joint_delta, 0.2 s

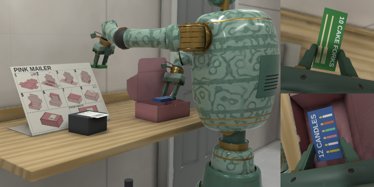R joints 67 29 -78 120 91 -87 24, 371 8 99, 1 45 -89, 100 -5 -1, 54. L joints 95 16 -73 52 95 -99 66, 712 168 243, 39 1 -92, 3 -100 0, 48. Torso joints 312. Base. Camera -771 1388 386, 69 -71 -15, -72 -70 1

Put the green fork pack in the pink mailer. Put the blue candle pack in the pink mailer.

R451499490473440534461495 L538544491593574450516495 B500500500
